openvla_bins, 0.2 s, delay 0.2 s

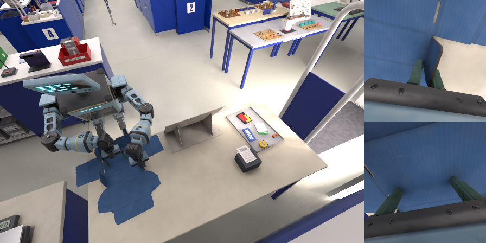R -459 274 1173, 13 75 64, 89 -37 25, 110. L -265 295 1121, 6 65 76, 90 -36 24, 17. Base. Camera 1065, -5 -64 -76

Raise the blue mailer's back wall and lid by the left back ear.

128 128 128 128 128 128 255 128 128 129 127 128 128 25 128 128 128
